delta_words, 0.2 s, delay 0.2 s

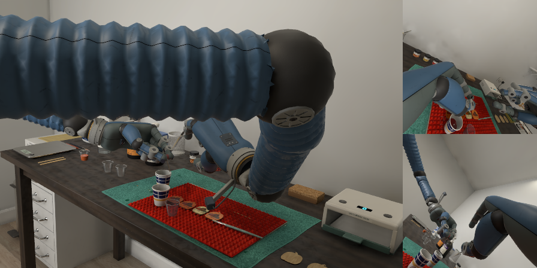R -3 302 1032, -29 45 84, -38 -86 33, 33, tips 27 34 198, 27 116 199, 10 70 120, -18 65 106. L -95 358 1127, 71 34 -62, -66 0 -75, 0, tips 26 -61 197, 30 -86 200, 11 -71 107, -19 -67 95. Camera 1288, 1 24 97, 100 -6 0

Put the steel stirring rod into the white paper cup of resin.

R right 35 up 20 near 37 tipaway 0t500500500i499500500m500500500r500500500 L left 6 down 19 near 13 tipaway 13 tipleft 15t501494499i501505498m500500496r500499497
